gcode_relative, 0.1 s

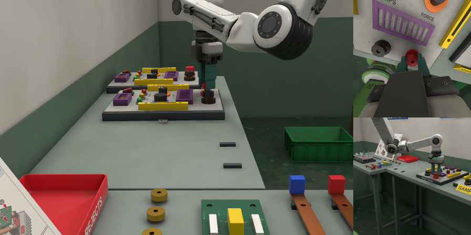R 613 -285 60, 0 0 -100, 43 -90 0, 29. Base. Camera 734 823 310, -3 -95 -30, -100 3 -3

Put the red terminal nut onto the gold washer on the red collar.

G91 G1 X0.2 Y-0.6 Z-0.1 A0.1 B0.0 C-11.7 S25.1
